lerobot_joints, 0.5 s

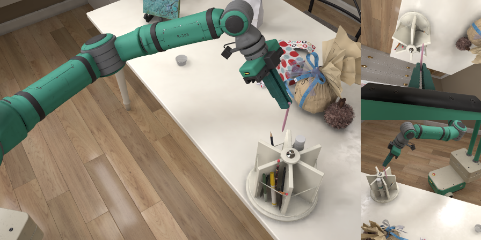R joints -73 84 68 75 -89 -76 26, 738 399 346, 55 -19 -82, 41 91 7, 7. Camera 664 -339 1099, -20 63 -75, 97 23 -7
{"j1.pos": -72.9, "j2.pos": 83.6, "j3.pos": 67.6, "j4.pos": 75.2, "j5.pos": -89.2, "j6.pos": -76.3, "j7.pos": 25.9, "grip.pos": 5}

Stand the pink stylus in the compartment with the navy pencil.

{"j1.pos": -74.5, "j2.pos": 80.7, "j3.pos": 68.8, "j4.pos": 79.3, "j5.pos": -85.1, "j6.pos": -73.1, "j7.pos": 21.1, "grip.pos": 0}
